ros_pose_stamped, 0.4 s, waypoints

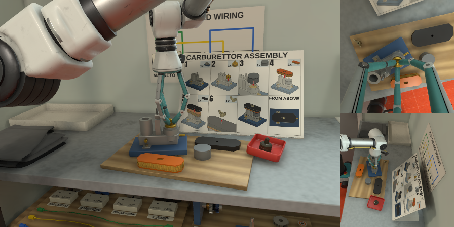R 427 -370 104, 0 1 -100, -78 -63 0, 8, tips 0 -9 199, 9 5 199, -9 6 199. Base. Camera -323 -539 370, 93 21 -31, 20 -98 -6
pose: {position: {x: 0.4273, y: -0.3699, z: 0.1039}, orientation: {x: -0.902, y: 0.433, z: 0.002, w: 0.003}}
gripper: {position: 0.0077}
thumb: {thumb_x: 0.0000, thumb_y: -0.0095, thumb_z: 0.1990}
index: {index_x: 0.0092, index_y: 0.0052, index_z: 0.1995}
middle: {middle_x: -0.0092, middle_y: 0.0056, middle_z: 0.1994}
base: {forward: 0.0000, left: 0.0000, turn_left: 0.000}

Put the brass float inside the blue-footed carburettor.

pose: {position: {x: 0.4278, y: -0.3705, z: 0.0963}, orientation: {x: -0.902, y: 0.433, z: -0.001, w: 0.001}}
gripper: {position: 0.0115}
thumb: {thumb_x: 0.0000, thumb_y: -0.0118, thumb_z: 0.1990}
index: {index_x: 0.0104, index_y: 0.0057, index_z: 0.1996}
middle: {middle_x: -0.0112, middle_y: 0.0069, middle_z: 0.1996}
base: {forward: 0.0000, left: -0.0001, turn_left: 0.000}
